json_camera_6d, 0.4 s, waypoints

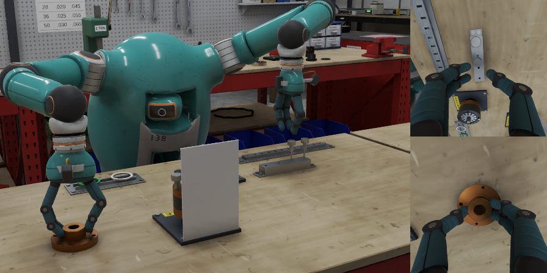R -249 172 1044, 4 99 11, -98 6 -19, 35, tips 0 -25 145, 12 27 146, -12 26 146. L 220 -27 1417, 2 97 26, 33 24 -91, 27, tips 0 23 145, 12 -22 147, -12 -22 147. Base. Camera 1320, -2 -97 -26
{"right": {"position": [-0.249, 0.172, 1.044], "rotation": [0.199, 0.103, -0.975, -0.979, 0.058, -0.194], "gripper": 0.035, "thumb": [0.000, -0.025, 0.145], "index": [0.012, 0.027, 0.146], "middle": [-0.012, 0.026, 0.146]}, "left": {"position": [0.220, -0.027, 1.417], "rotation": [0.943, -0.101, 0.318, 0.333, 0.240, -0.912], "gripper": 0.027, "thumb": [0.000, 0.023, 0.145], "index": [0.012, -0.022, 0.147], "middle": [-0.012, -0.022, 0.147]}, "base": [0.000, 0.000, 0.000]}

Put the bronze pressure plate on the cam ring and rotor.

{"right": {"position": [-0.249, 0.172, 1.043], "rotation": [0.199, 0.103, -0.975, -0.979, 0.058, -0.194], "gripper": 0.020, "thumb": [0.000, -0.001, 0.135], "index": [0.012, 0.006, 0.139], "middle": [-0.012, 0.007, 0.140]}, "left": {"position": [0.229, -0.014, 1.423], "rotation": [0.898, -0.126, 0.422, 0.440, 0.225, -0.869], "gripper": 0.027, "thumb": [0.000, 0.023, 0.145], "index": [0.012, -0.022, 0.147], "middle": [-0.012, -0.022, 0.147]}, "base": [0.000, 0.000, 0.000]}
